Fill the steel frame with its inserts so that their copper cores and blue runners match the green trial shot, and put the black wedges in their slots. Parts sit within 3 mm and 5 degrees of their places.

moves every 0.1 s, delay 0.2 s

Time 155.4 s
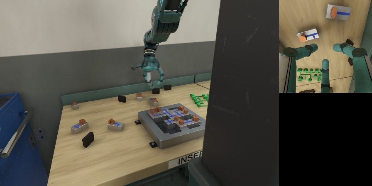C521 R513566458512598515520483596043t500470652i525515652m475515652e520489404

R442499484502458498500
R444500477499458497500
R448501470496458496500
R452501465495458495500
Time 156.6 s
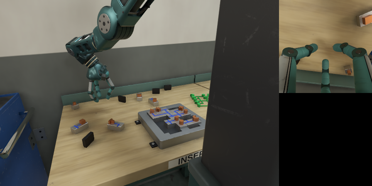C521 R451568417501600502401501485043t500470652i526515652m475515652e484496373

R477501454499460502500
R481502461500466502500
R487504473500477501500
R493505486500488501500
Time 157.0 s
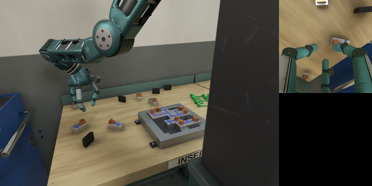C521 R439569397501600500428501431043t500470652i526515652m475515652e487505357

hold
hold
R500501500499500500500
hold
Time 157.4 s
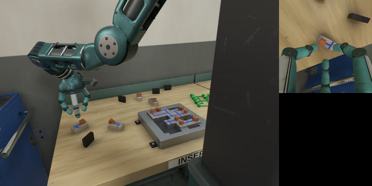C521 R436570391500600501440501420043t500470652i526515652m475515652e488507354

R500500500500500500500
R500503500
R501510500
R501515500
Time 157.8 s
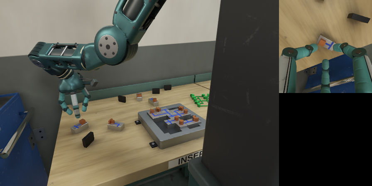C521 R436571391500600500440500420043t500470652i526515652m475515652e487507355

R501517500500499500500
R500516499
R500513499
R500509500
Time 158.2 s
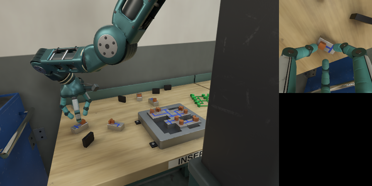C521 R437577391500600500441500419043t500470652i526515652m475515652e487506355

R500506500
R500504500
hold
hold
